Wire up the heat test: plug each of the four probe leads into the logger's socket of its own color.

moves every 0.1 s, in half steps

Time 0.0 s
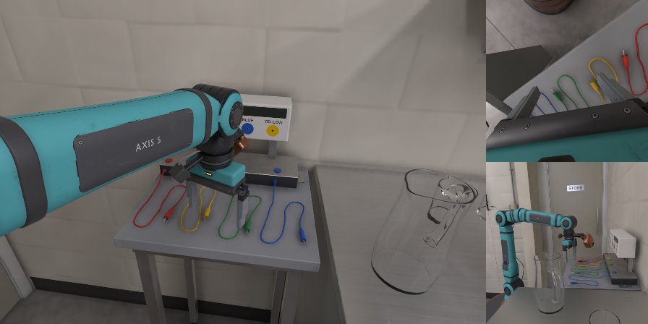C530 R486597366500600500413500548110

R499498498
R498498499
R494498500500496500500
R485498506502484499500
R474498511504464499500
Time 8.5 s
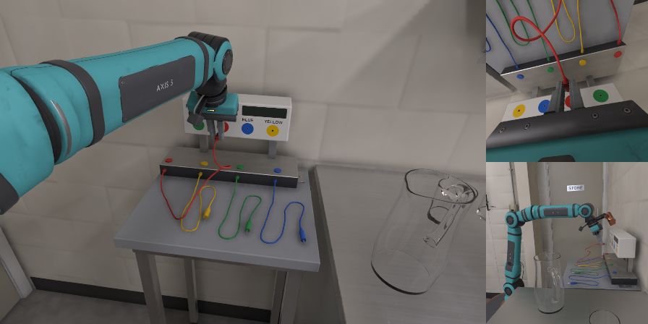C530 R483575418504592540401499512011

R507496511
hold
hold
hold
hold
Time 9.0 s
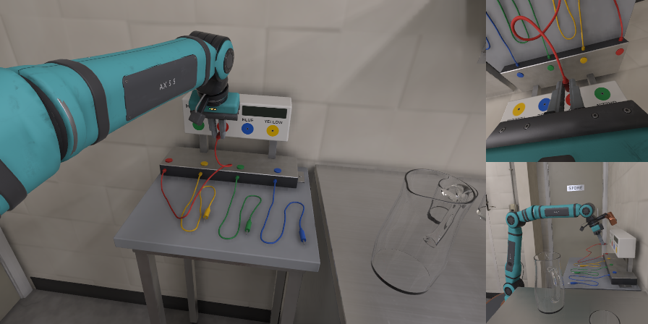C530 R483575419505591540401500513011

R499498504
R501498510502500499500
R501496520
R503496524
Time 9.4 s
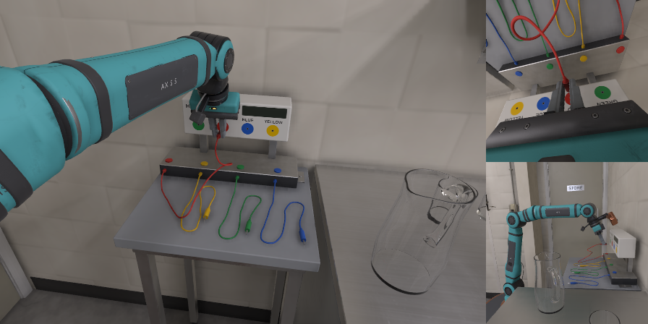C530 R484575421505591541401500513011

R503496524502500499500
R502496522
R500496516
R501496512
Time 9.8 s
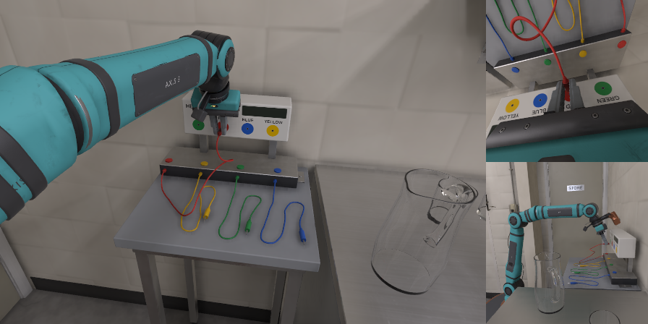C530 R484574425505591541401500513011

R501496510
R503496510
R502498514502500499500
R503498518
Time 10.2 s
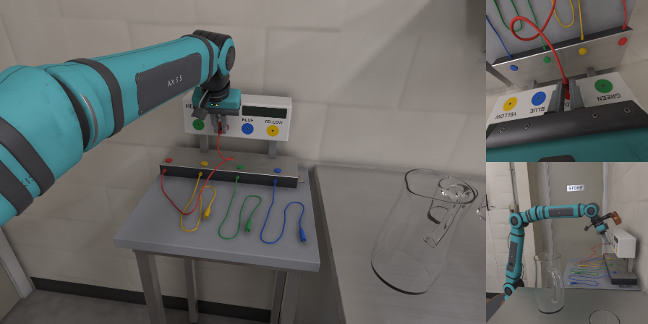C530 R484574427505591541401500513011

R501500520504500499500
R501500520506500498500
R503502518
R503502518508500500500
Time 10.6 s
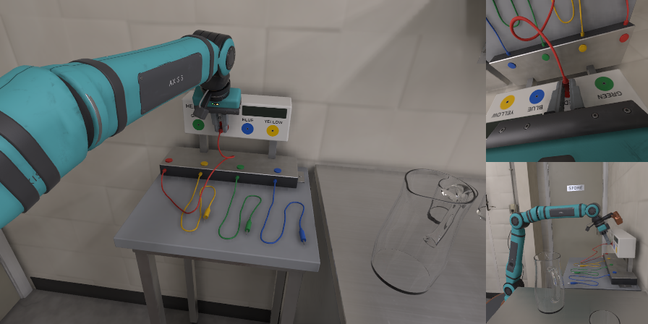C530 R484574429506590542401500513011

R502502516
hold
R500500508502500499500
R501498504498500499500
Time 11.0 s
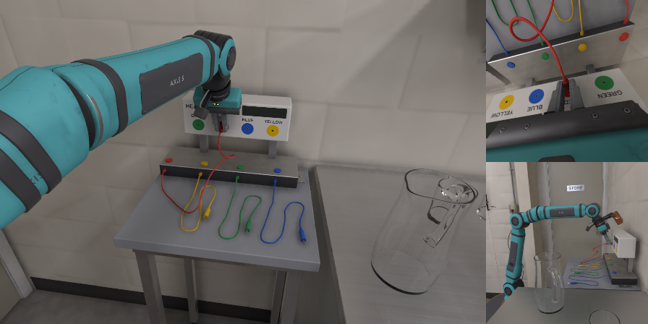C530 R484574429505590542401500513011

R500498500
R499498498500500500500
hold
hold
hold
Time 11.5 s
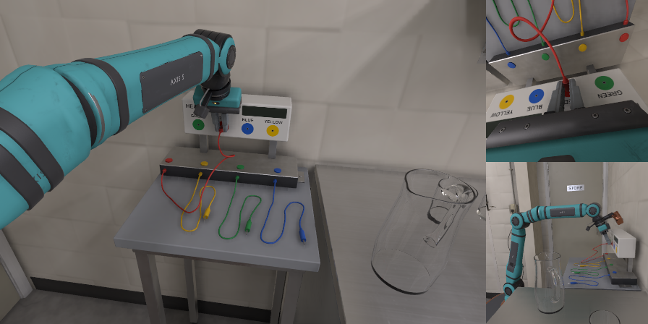C530 R484574429505591541401500513011

R499498498500500500515
hold
R499498498
hold
hold
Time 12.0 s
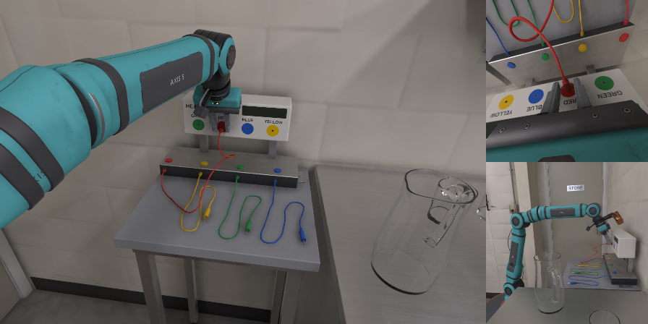C530 R484574429505591541401500513026

R499492498
R499486498
R501476496
R501470487500506500500
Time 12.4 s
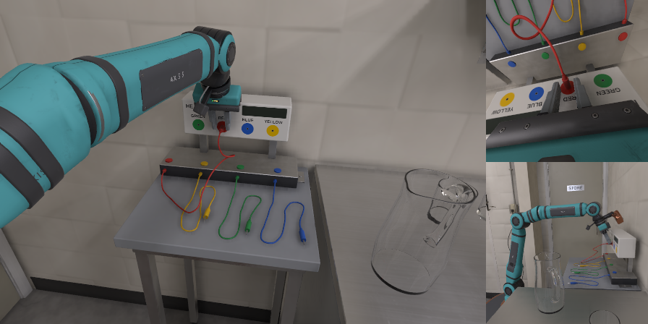C530 R484572429506591541401500513026

R499466473500520500500
R498470457500544500500
R498478438502574499500
R498488426500598500500
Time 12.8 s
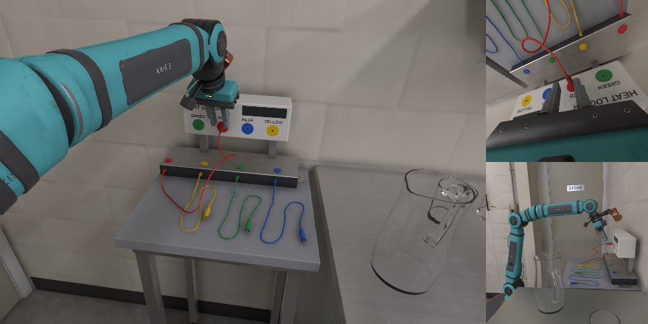C530 R484568422516591538408500538026

R499492419500614500500
R498496418498624501500
R497498416499632502500
R494500410497638505500
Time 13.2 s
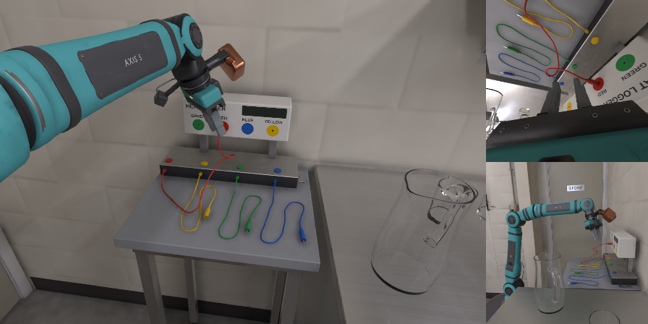C530 R484568410534592520452499588026

R491506407498642507500
R488514404498646507500
R486534402498648509500
R482552405498648509500
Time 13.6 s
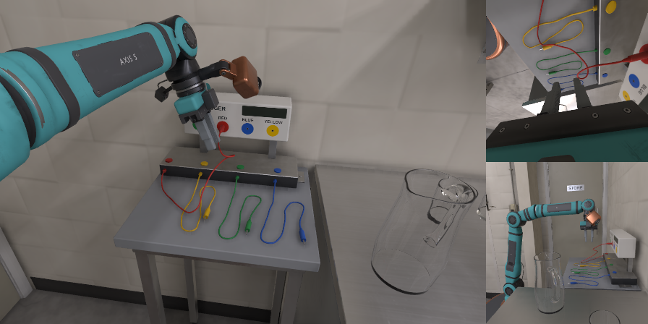C530 R482572395534594492529498596026

R480568412501648510500
R481574422503648510500
R481576439504646507500
R484578459504640505500
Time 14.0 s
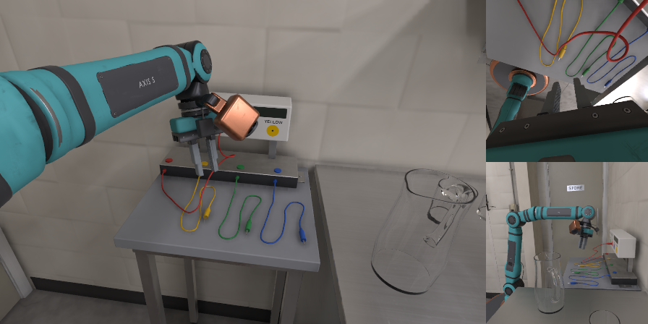C530 R479584384515596475589498546026

R487580477501624504500
R491580490499602502500
R495576495499570502500
R495568497499542502500
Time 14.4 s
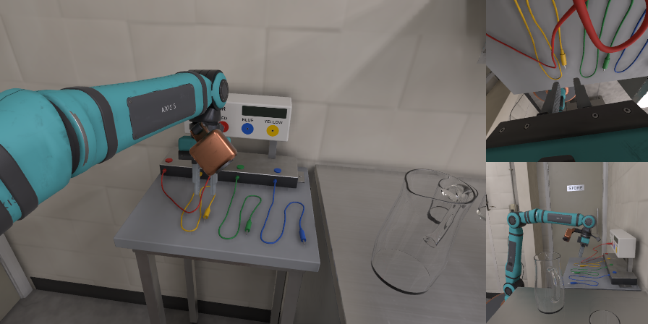C530 R478596382499596471600499494026

R497550497
R499532496
R499516498
R499508498
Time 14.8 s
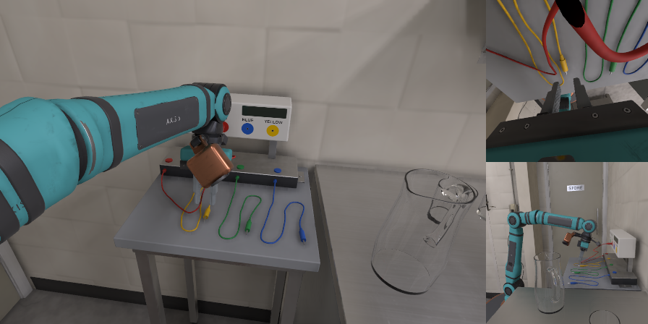C530 R477602382497596471599500488026

hold
hold
hold
R499498498500500500497
R499506498
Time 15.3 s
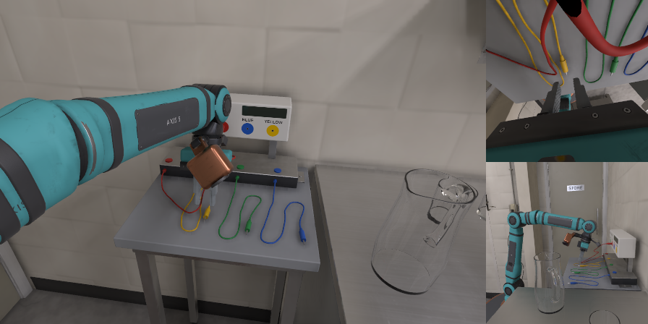C530 R477602382497596471599500488026

R499514498498500499497
R499526498494500500500
R501532502488500501500
R502538508486500502500
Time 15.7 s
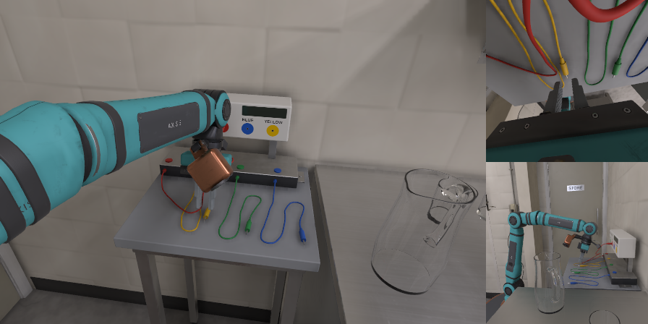C530 R477605382497595469599500488020

R502538516484500502500
R501530520486500502500
R501522520490500501500
R502514516
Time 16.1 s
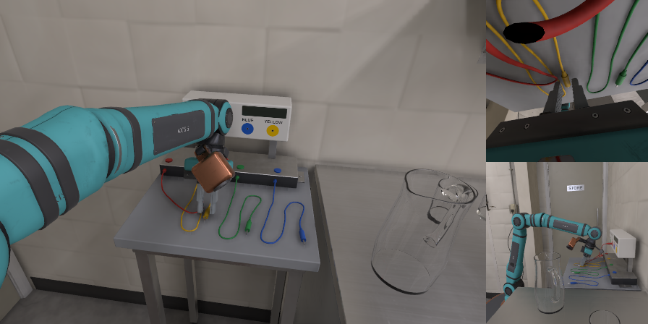C530 R478612385496592461599500488020

R500508508
R501504504498500501500
hold
hold
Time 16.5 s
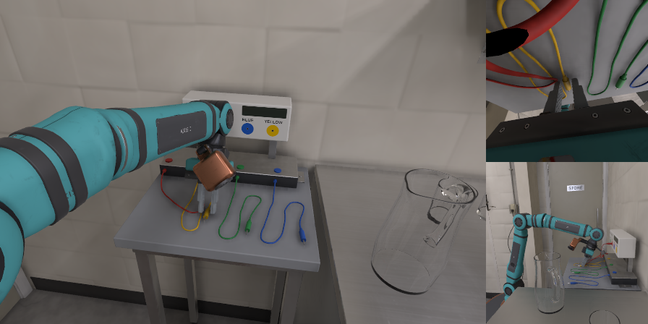C530 R478612386495591459599500488020

R500502500500500500480
hold
hold
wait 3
R501498496504500499500
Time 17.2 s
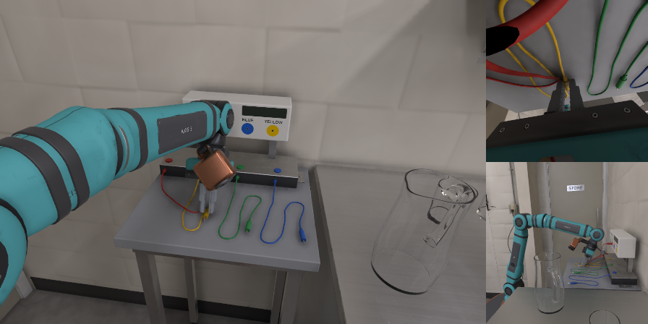C530 R478612387495591459599500488011

R500490492
R500468484508496498500
R499448475508490498500
R499428473510468499500
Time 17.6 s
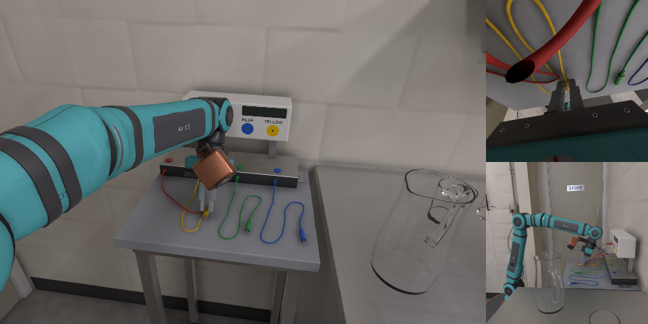C530 R478609385496592462600500490011

R501418475508444500500
R503412482506414500500
R508410492504388501500
R508408500504370499500
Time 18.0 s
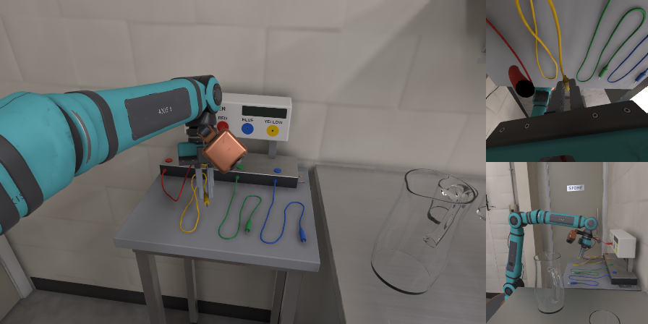C530 R478598382507594466598501522011

R512410505502362499500
R518408512501358498500
R529412521501358498500
R547422535501358498500
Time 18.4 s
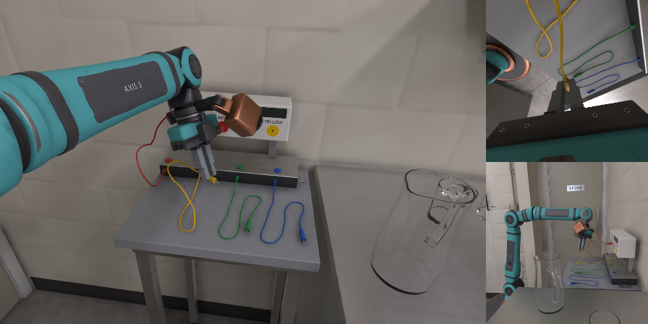C530 R481582384529594483548501587011

R563438547501360496500
R576458556503364495500
R579476559505368495500
R576486558505374495500
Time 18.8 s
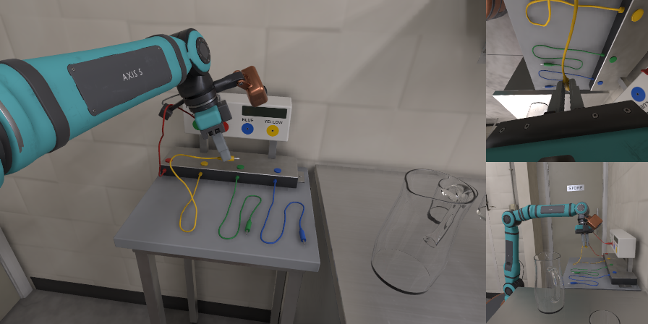C530 R491575392534594507476501597011

R573490555507378494500
R569492554507380496500
R569492554508380500500
R570486549505378505500
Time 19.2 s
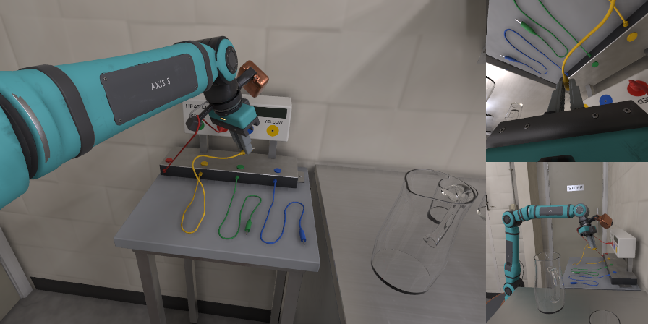C530 R502576403531591529425505566011

R575482546501386512500
R577478539498400515500
R571474524492426523500
R502494493500500500500 B500500500
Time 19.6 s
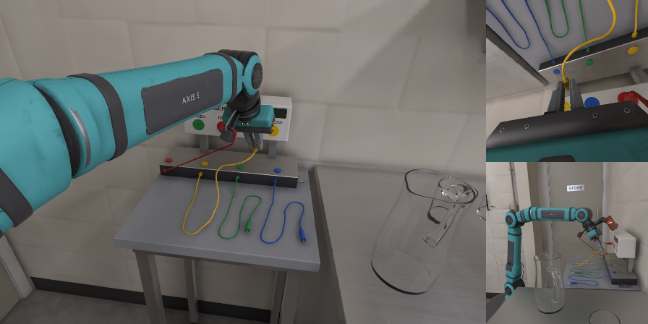C530 R508579413522588541404511527011

R501486489504508499500
R493482483
hold
hold
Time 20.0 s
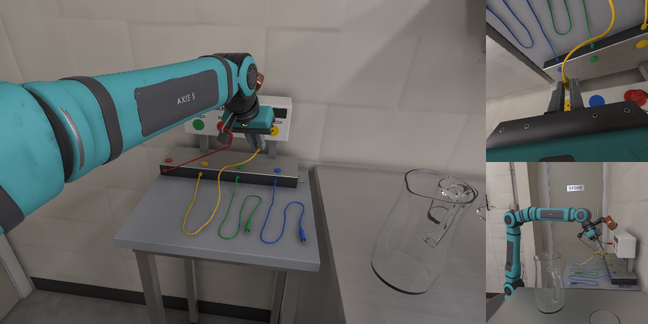C530 R510579412530586542408514537011

hold
R498494492496488509500
R498494494
R499496496
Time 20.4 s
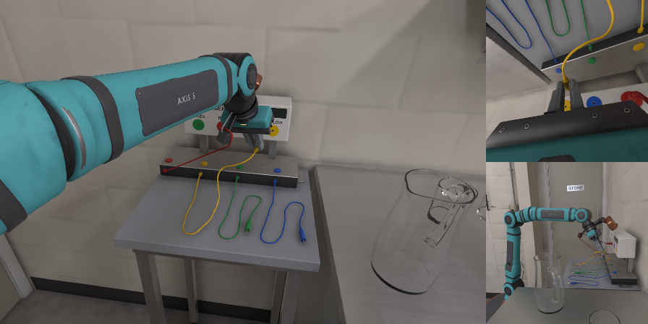C530 R509579413528586542407513535011

R497496497
R497496497
R497498497
R497498497
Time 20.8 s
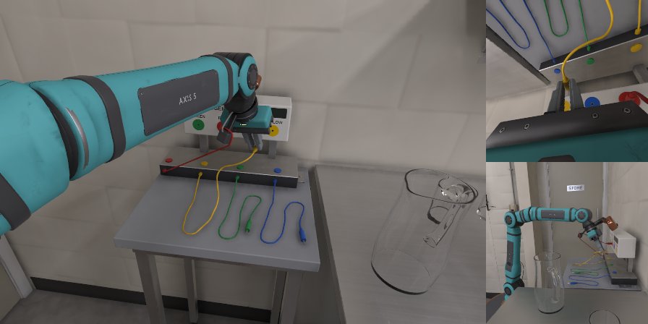C530 R508579413526587542407512533011

R497498497497496505500
R493496496499502504500
R488498495499514504500
R478508489500542506500
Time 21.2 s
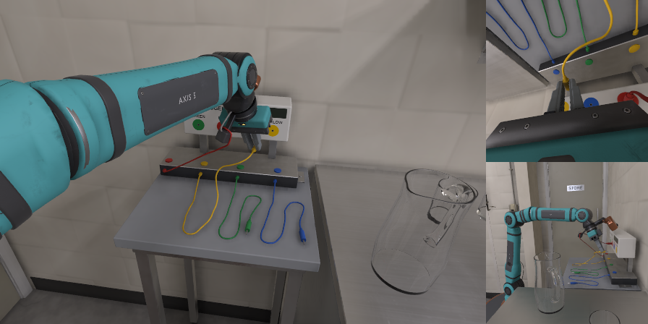C530 R507579413526587541407511535011

R469520479500572506500
R460534461503594503500
R455542442504606499500
R456546423509610493500
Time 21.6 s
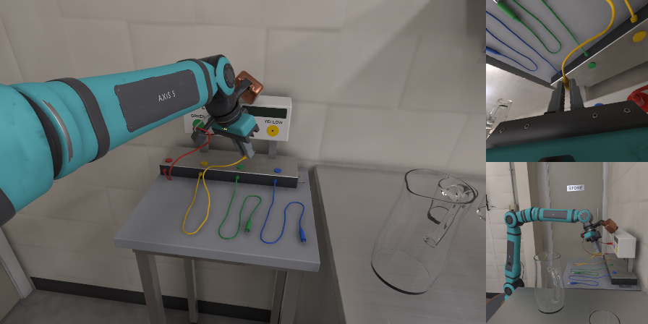C530 R502584408538588527430508571011

R460548414511612487500
R465552404511614480500
R471554394510618475500
R477556386504624470500
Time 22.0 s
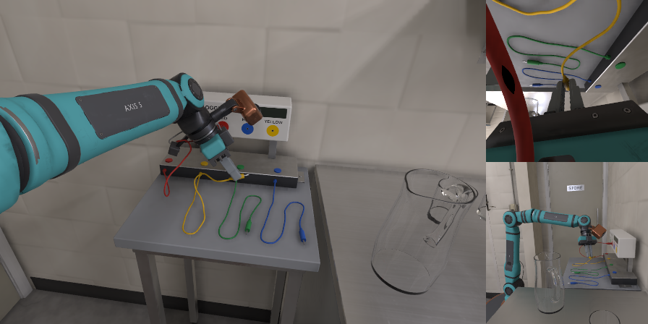C530 R496592394555583503485506599011

R484556380499626467500
R489556378493624467500
R493552377487618468500
R497544383484602473500
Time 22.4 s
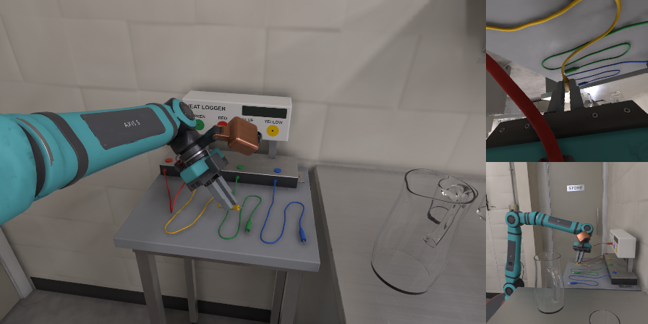C530 R494602375557573463551503586011

R506530393484574480500
R517518404489546489500
R530508415492524494500
R539504423
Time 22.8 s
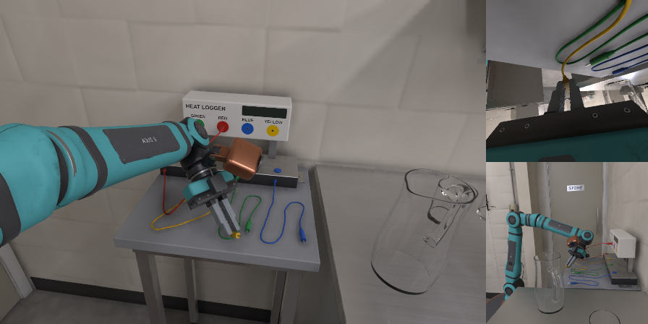C530 R496606360548565441576502565011

R540500429
R535498432
R529498432
R523498440
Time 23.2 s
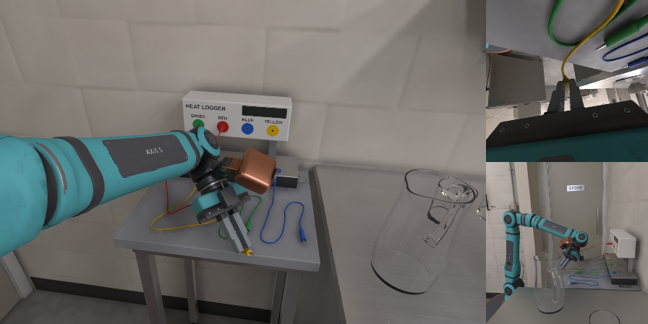C530 R501606349547565440577503563011

R517498450
R509498466
R505498480
hold
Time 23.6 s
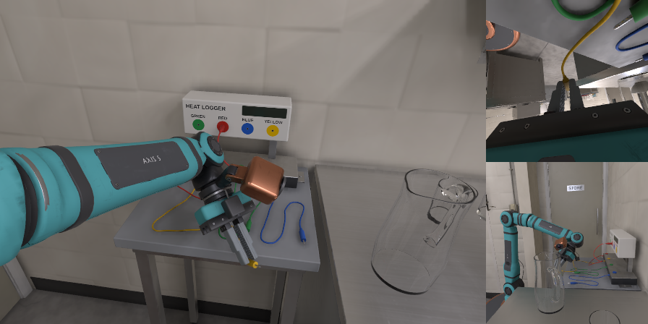C530 R504606343547565440577503563011

hold
hold
hold
hold
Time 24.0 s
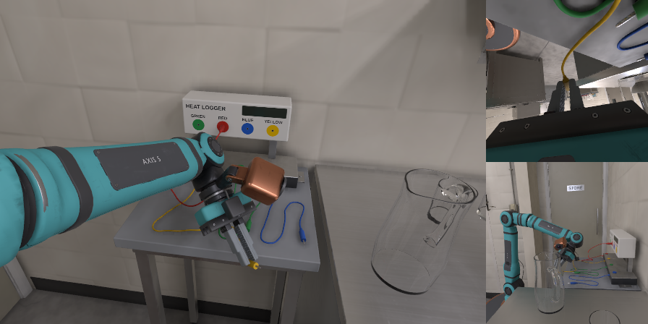C530 R504606343547565440577503563011

hold
hold
hold
hold
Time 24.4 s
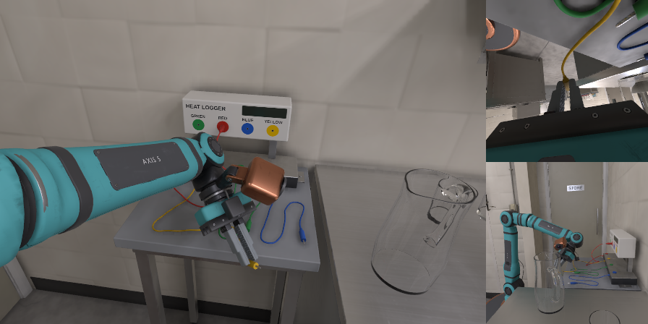C530 R504606343547565440577503563011

hold
hold
hold
hold
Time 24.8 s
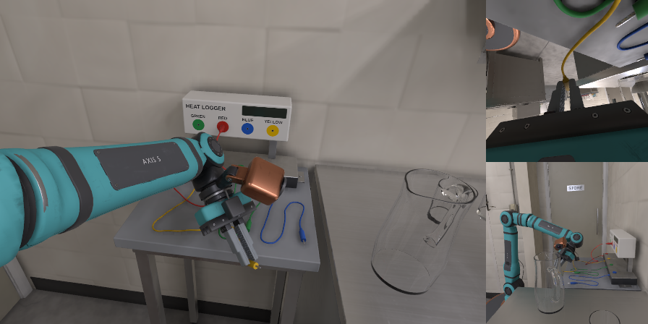C530 R504606343547565440577503563011

hold
hold
hold
hold
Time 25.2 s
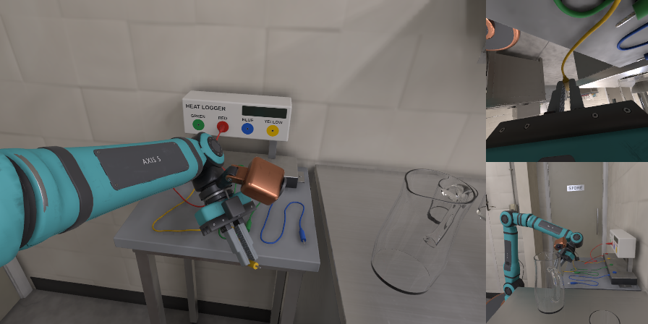C530 R504606343547565440577503563011

hold
hold
hold
hold
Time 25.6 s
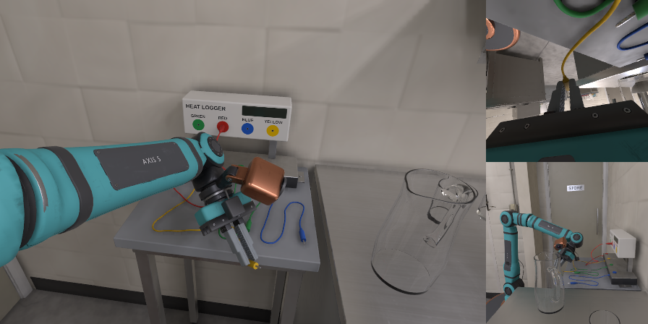C530 R504606343547565440577503563011

R499488498503500503500
R500474500507498504500
R501450502513488511500
R502428508517472516500
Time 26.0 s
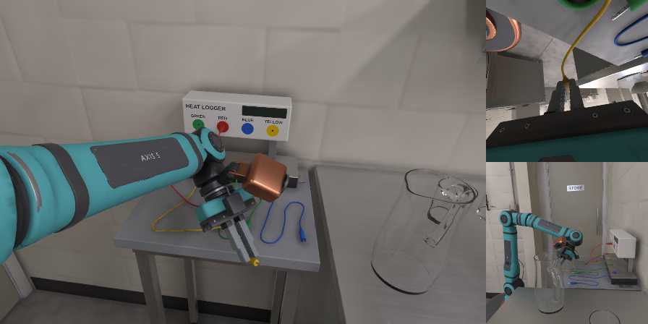C530 R504603343546568443576503565011

R507412527521440523500
R514404550522410527500
R521402585519386530500
R527402613514374529500
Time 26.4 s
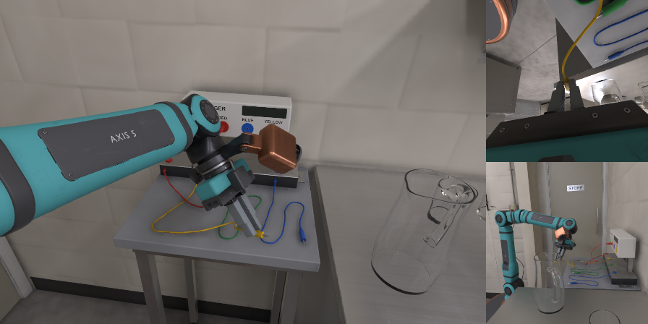C530 R506589350552580470544504590011

R527410629510372528500
R526418632507374527500
R523436629503378524500
R525456628501378518500
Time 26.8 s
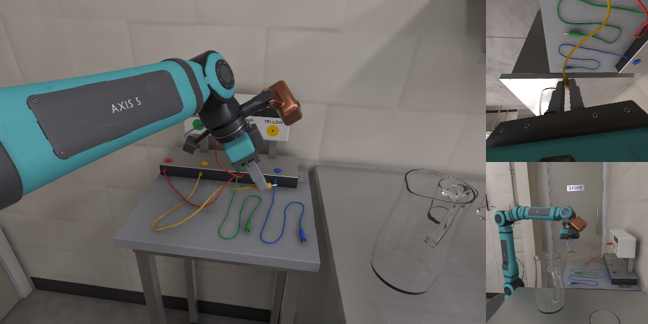C530 R510577370545589508477503597011

R524476630499378513500
R524488630502376508500
R524494630504378505500
R524496632505382503500
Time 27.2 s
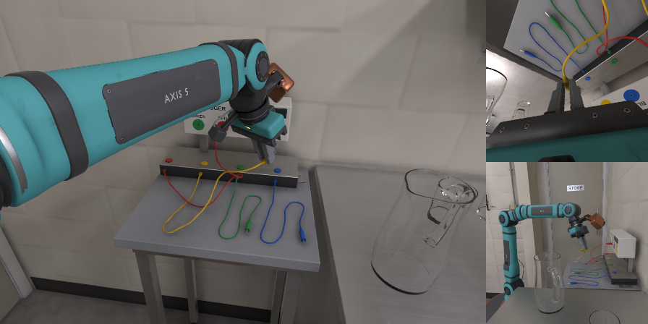C530 R513574390526591531422501562011

R527498634505392503500
R524498618502418501500
R520500596502448501500
R511498563
